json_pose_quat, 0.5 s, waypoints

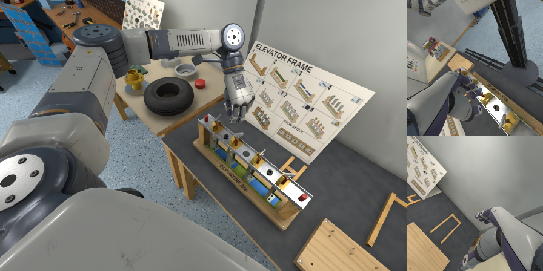R 392 -469 557, 0 0 -100, 100 0 0, 96, tips 15 -12 123, 21 106 124, 4 106 125, -13 107 122, -28 104 102. L 508 196 276, 0 0 -100, 57 82 0, 17, tips 15 -31 124, 24 -63 125, 6 -64 125, -10 -40 66, -21 -39 60. Base. Camera 112 42 701, 51 34 -79, 56 -83 0
{"right": {"position": [0.392, -0.469, 0.557], "rotation": [0.000, -0.707, -0.707, 0.000], "gripper": 0.096, "thumb": [0.015, -0.012, 0.123], "index": [0.021, 0.106, 0.124], "middle": [0.004, 0.106, 0.125], "ring": [-0.013, 0.107, 0.122], "little": [-0.028, 0.104, 0.102]}, "left": {"position": [0.508, 0.196, 0.276], "rotation": [0.000, -0.300, -0.954, -0.001], "gripper": 0.017, "thumb": [0.015, -0.031, 0.124], "index": [0.024, -0.063, 0.125], "middle": [0.006, -0.064, 0.125], "ring": [-0.010, -0.040, 0.066], "little": [-0.021, -0.039, 0.060]}, "base": [0.000, 0.000, 0.000]}

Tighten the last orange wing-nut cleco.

{"right": {"position": [0.392, -0.470, 0.556]}, "left": {"position": [0.518, 0.248, 0.252], "rotation": [0.001, -0.032, -0.999, -0.001], "gripper": 0.019, "thumb": [0.015, -0.029, 0.124], "index": [0.024, -0.064, 0.125], "little": [-0.021, -0.038, 0.060]}}
